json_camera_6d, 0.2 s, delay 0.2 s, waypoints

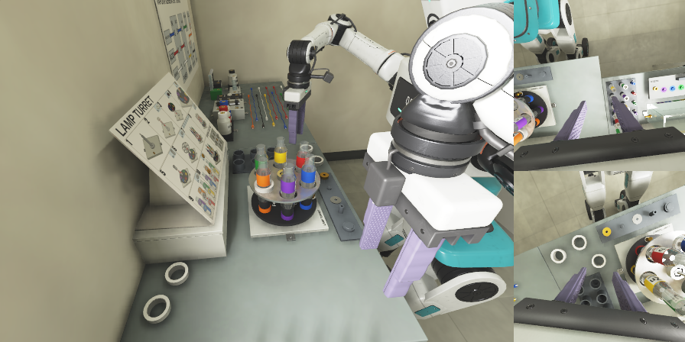R 134 -123 838, 5 81 58, -43 54 -72, 63. L 168 124 331, 5 81 58, 8 57 -82, 60. Base. Camera 547, -5 -81 -58
{"right": {"position": [0.134, -0.123, 0.838], "rotation": [0.901, 0.218, -0.375, -0.432, 0.542, -0.721], "gripper": 0.063}, "left": {"position": [0.168, 0.124, 0.331], "rotation": [0.995, -0.086, 0.040, 0.083, 0.573, -0.815], "gripper": 0.060}, "base": [0.000, 0.000, 0.000]}

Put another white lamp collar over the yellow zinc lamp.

{"right": {"position": [0.140, -0.055, 0.890], "rotation": [0.905, 0.216, -0.366, -0.423, 0.548, -0.722], "gripper": 0.063}, "left": {"position": [0.168, 0.123, 0.331], "rotation": [0.995, -0.086, 0.040, 0.082, 0.572, -0.816], "gripper": 0.060}, "base": [0.000, 0.000, 0.000]}
